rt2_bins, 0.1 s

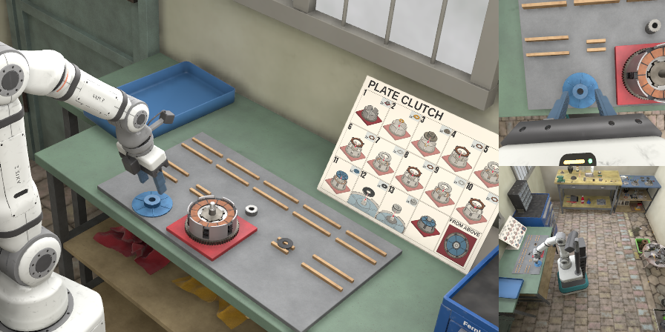R 410 -62 81, 28 -6 -96, -22 -98 0, 49. Base. Camera -766 -903 1176, 72 37 -59, 48 -87 5

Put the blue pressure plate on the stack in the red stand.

0 128 128 123 129 127 130 140 128 128 128
